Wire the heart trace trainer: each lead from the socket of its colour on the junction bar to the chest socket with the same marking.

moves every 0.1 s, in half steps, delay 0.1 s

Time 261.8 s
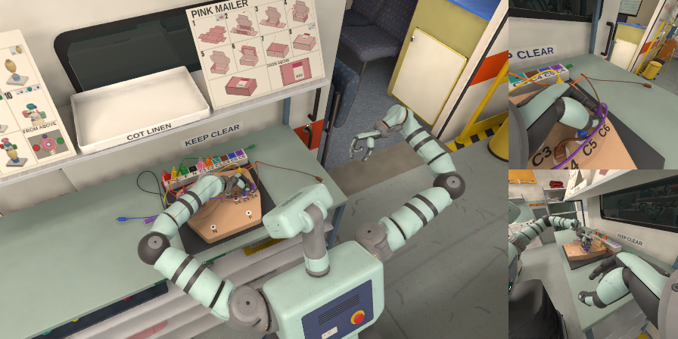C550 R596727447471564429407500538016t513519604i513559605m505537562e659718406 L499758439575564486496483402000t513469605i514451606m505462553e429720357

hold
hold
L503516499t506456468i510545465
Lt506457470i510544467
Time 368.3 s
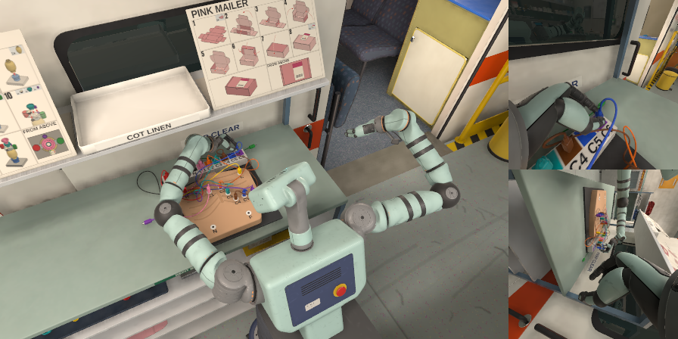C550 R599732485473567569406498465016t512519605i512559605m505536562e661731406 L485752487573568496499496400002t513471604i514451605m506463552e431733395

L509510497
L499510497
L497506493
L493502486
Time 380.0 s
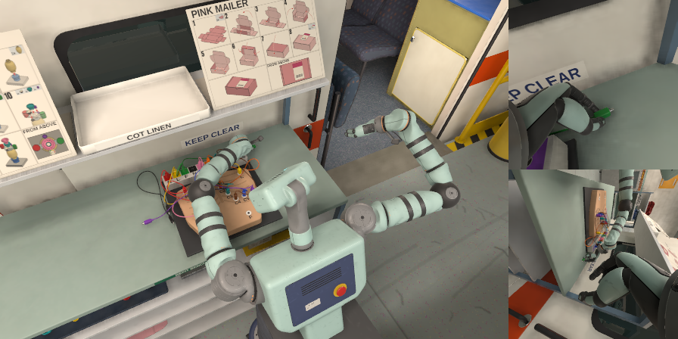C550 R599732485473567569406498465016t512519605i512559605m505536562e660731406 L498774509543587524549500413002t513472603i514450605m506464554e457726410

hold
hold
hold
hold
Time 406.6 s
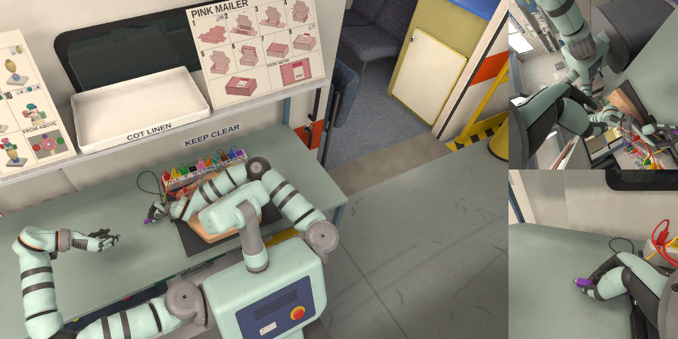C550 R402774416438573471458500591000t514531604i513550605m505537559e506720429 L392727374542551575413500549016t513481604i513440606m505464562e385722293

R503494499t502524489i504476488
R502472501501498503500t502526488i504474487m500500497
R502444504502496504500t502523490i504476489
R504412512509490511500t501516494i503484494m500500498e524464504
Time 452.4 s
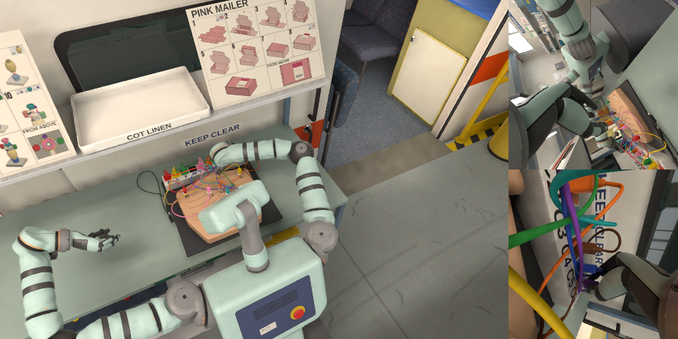C550 R485759489559573534453497588000t508535603i513553606m505538552e545719446 L392727374542551575413500549016t513481604i513440606m505464562e385722292

hold
R504500498t509529482i508462478m500500501
R501498498t506513494i504477491m500500502
Rt505494501i501496498m500498506
R504498498t504489501i500503499m500499509
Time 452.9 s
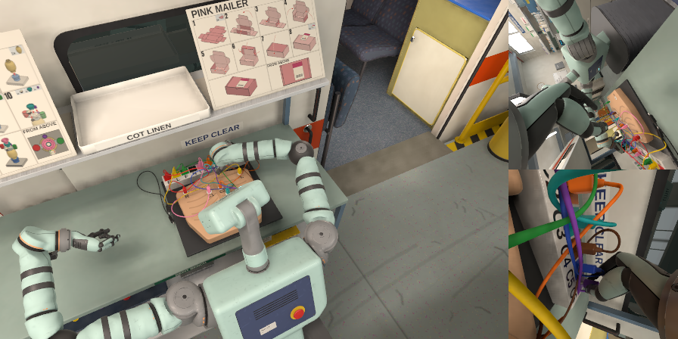C550 R485759489560573534453497588000t509534603i513553606m505538553e545719446 L392727374542551575413500549016t513481604i513440606m505464562e385722292

Rt504488501
R503494499t503490501i499504500
R502474504t502492501
R502456508i499500500
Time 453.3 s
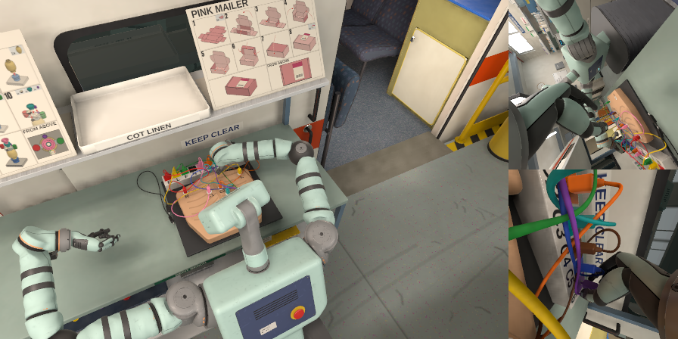C550 R485759489560573534453497588010t513523604i513556605m505537562e545719446 L392727374542551575413500549016t513481604i513440606m505464562e385722292

R501466506t500499500i500499500
R503486499t499503500
Rt499504500
hold
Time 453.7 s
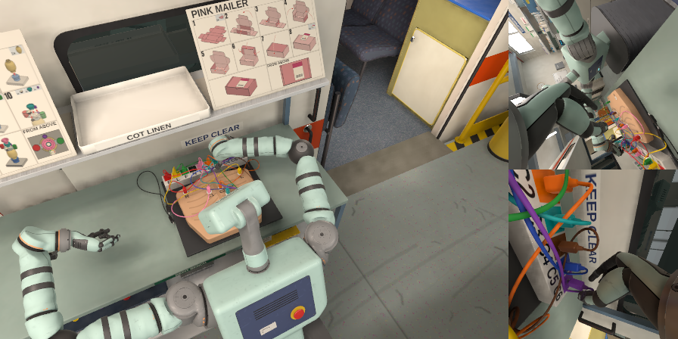C550 R485753491560573534453497588013t513520605i513556605m505537562e544717446 L392727374542551575413500549016t513481604i513440606m505464562e385722292

Rt500503500i500498500
R505494496t500505500i500496500
R506490492i500496500
Rt499505500i500496500
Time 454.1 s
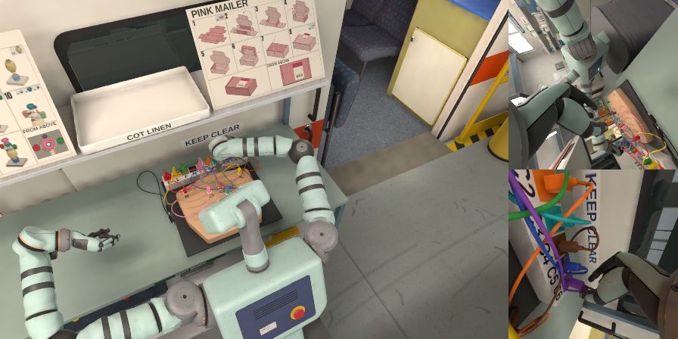C550 R485753491560573534453497588009t513524605i513554605m505537562e545717446 L392727374542551575413500549016t513481604i513440606m505464562e385722292

Rt500505500i501495500
Rt500505500
Rt500505500i501495500
Rt500505500i500495500
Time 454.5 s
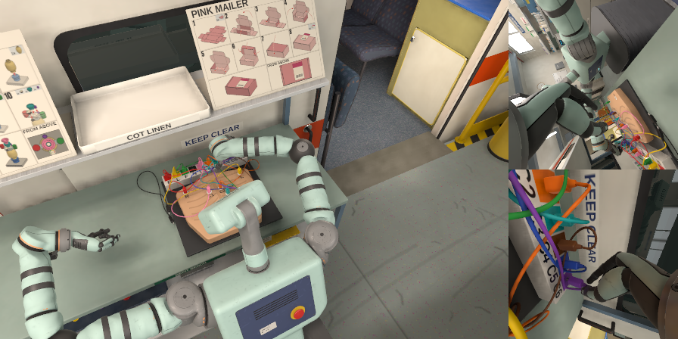C550 R486752490560573534453497588001t513530605i513549605m505537562e545716446 L392727374542551575413500549016t513481604i513440606m505464562e385722292

Rt500505500i500495500
Rt500505498i500495498
R504498501t501514495i502486495m500500498
R503500502t502522491i504479491m500500497
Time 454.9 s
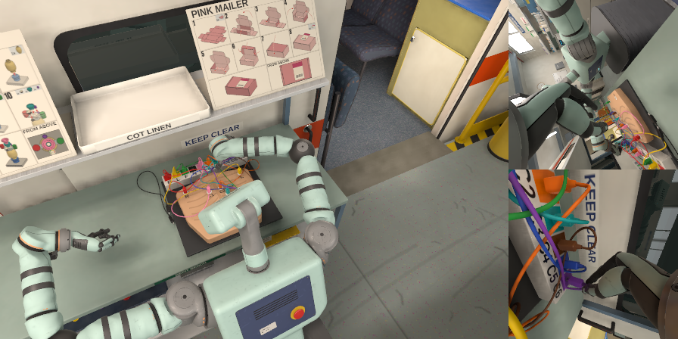C550 R486752490560573534453497588000t512532605i513546606m505537562e545716445 L392727374542551575413500549016t513481604i513440606m505464562e385722292

R503502499t502523490i504478490
R504504498t503524490i505478489m500500497
R504508498t503524489i505477488m500500497
R504510498
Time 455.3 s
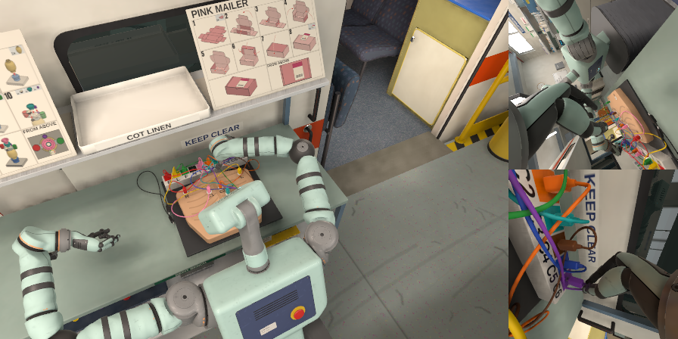C550 R486752490560573534453497588000t513533605i514545606m506537558e545716446 L392727374542551575413500549016t513481604i513440606m505464562e385722292

R505512496m500500497
R506514499i505477489
R504514501
Rm500500498
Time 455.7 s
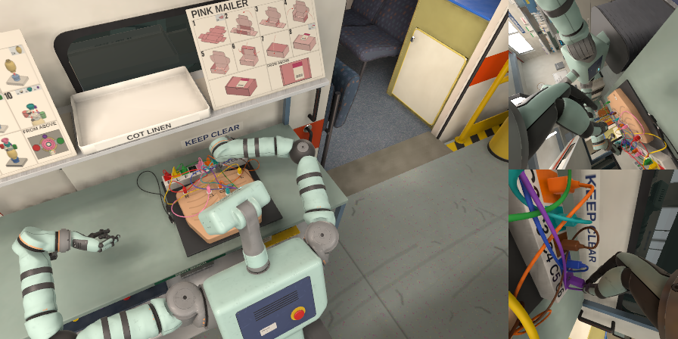C550 R486753489560573534453496588000t512533605i514545606m506537555e545717446 L392727374542551575413500549016t513481604i513440606m505464562e385722293

Rt505521491i504480490
Rt506516494i503485493m500501499
Rt505509497i502490496
Rt505507498i502491497m500500502
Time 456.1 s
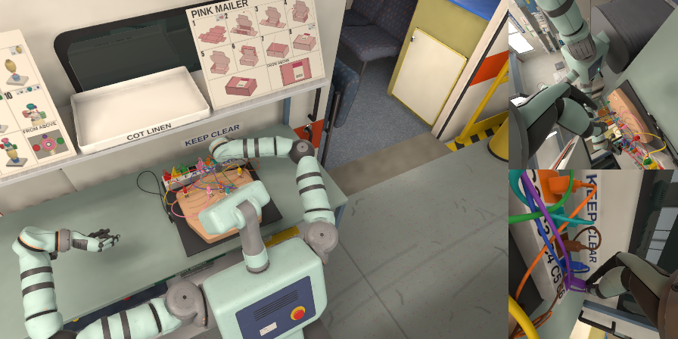C550 R486753489560573534453496588000t508535604i514545606m506537554e545717446 L392727374542551575413500549016t513481604i513440606m505464562e385722293

hold
R506504499t502503499i501494498
R506500499t501495500i500500499m500500505
R504498501t500490501i499506500m500500505
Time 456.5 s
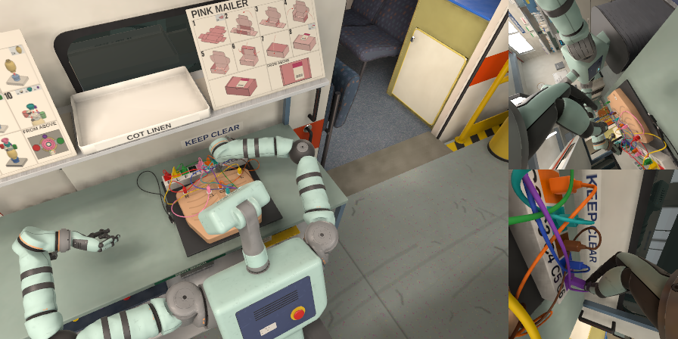C550 R486753489560573534453497588000t512537604i514546606m506537555e545717446 L392727374542551575413500549016t513481604i513440606m505464562e385722293

Rt500489501i499508500m500500505
R507498500t500490501i499508500m500500502
R507496500t500495500i499507499m500500502
R504496501t500498500
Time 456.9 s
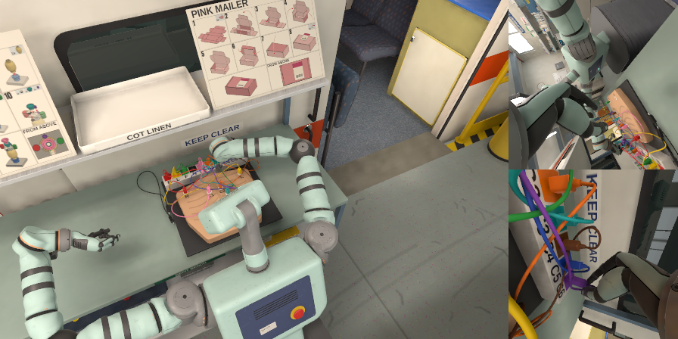C550 R486753490560573534453497588005t512527605i513552606m506537561e545717446 L392727374542551575413500549016t513481604i513440606m505464562e385722292

Ri500501500
Ri500499501
Ri500498501
Rt500501500i500498500
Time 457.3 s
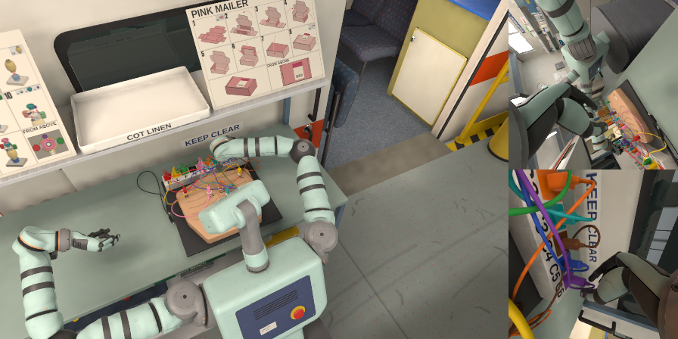C550 R486753490560573534453497588009t513525605i513555605m506537562e546717446 L392727374542551575413500549016t513481604i513440606m505464562e385722292

hold
Rt500502500i500497500
R502498501t500505500i501495500
R502498504t500505500
Rt500505500i501494500
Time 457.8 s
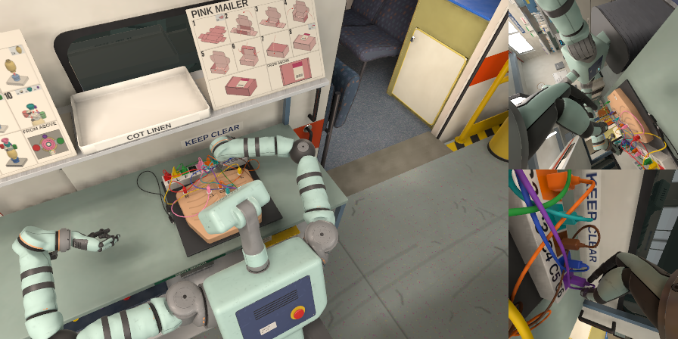C550 R486753490560573534453497588005t513527605i513552606m506537562e545717446 L392727374542551575413500549016t513481604i513440606m505464562e385722292

Rt500505500i500495500
Rt500505500i500494500
Rt500503499i500496499
Rt501511496i502488495m500500499
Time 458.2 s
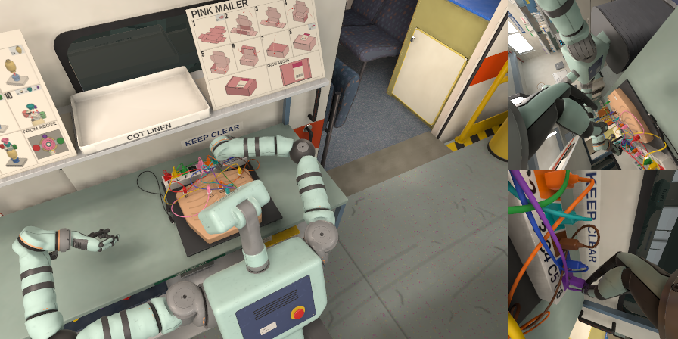C550 R486753490560573534453497588000t512531605i513547606m506537562e545717446 L392727374542551575413500549016t513481604i513440606m505464562e385722292

Rt502519492i504480491m500500497
Rt501513496i502486495
R499498497i502488496m500500497
R497500498m500500497
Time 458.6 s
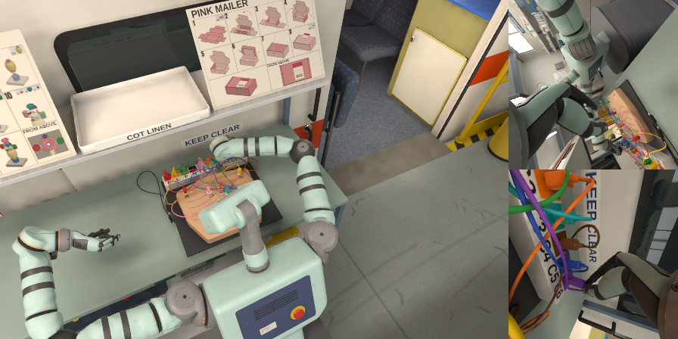C550 R486753491560573534453497588000t513532605i514545606m506537560e545717446 L392727374542551575413500549016t513481604i513440606m505464562e385722292

Ri502487495
Rt502515495i503484494m500500497
R503502499t502517493i503482492
R503506499t503519492i504480491m500500498
R503508499t503522491i504478490m500500498
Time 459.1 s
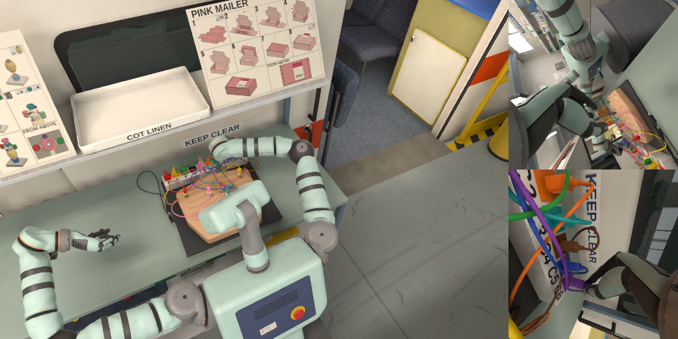C550 R485753490560573534453497588000t512532605i514545606m506537556e545717446 L392727374542551575413500549016t513481604i513440606m505464562e385722292

R503512499t504523489i504477488m500500498
Rt504523490
Rt504521491i504478490m500501499
Rt504517493i504481491
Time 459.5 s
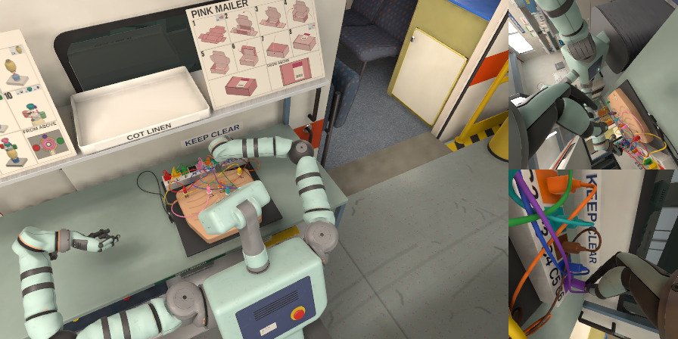C550 R485754490560573534453497588000t511535604i514544606m506537554e544717446 L392727374542551575413500549016t513481604i513440606m505464562e385722292

Rt503514495i503484493
Rt502508497i502489496m500499501
Rt502505498i501492497m500499503
hold
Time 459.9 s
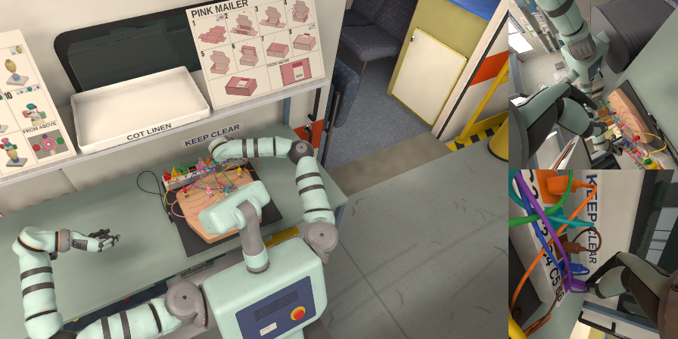C550 R485754490560572534453497588000t511536604i514544606m506538553e544717446 L392727374542551575413500549016t513481604i513440606m505464562e385722293

R504502501t502503499i501494498m500500503
R506494499t501497500i500501499m500500505
R506494499t501492501i499507500m500500505
Rt500491501i499508500m500500505
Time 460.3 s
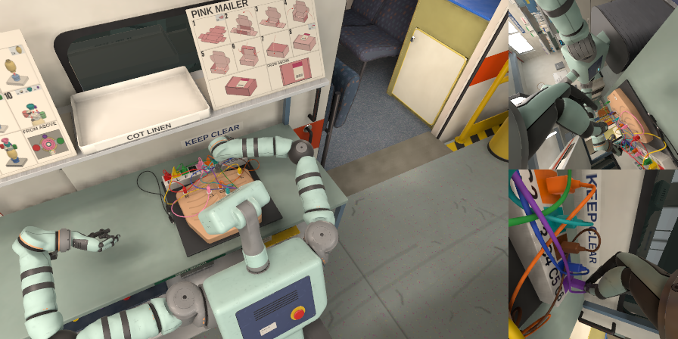C550 R485753490560573534453497588000t512535604i514544606m506537557e544717446 L392727374542551575413500549016t513481604i513440606m505464562e385722293

R508494498t500491501i499509500
R510494499i499504500
R508496498t501499500i500501500
R506498499
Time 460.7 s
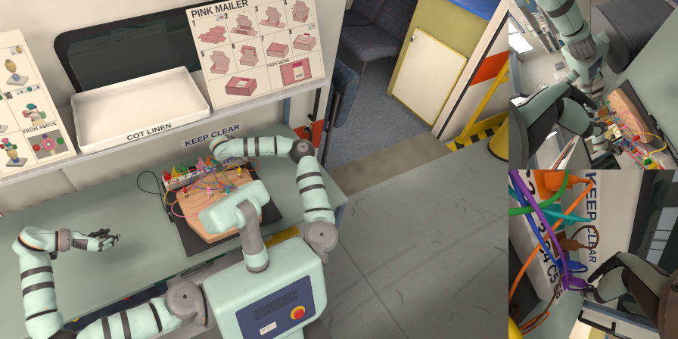C550 R486753491560573534453497588007t512525605i513553605m506537562e545717446 L392727374542551575413500549016t513481604i513440606m505464562e385722292

Rt500501500
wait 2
R503498499t500505500i500496500
R500498500t501506499i501495499
R500498500t500503500i500498500
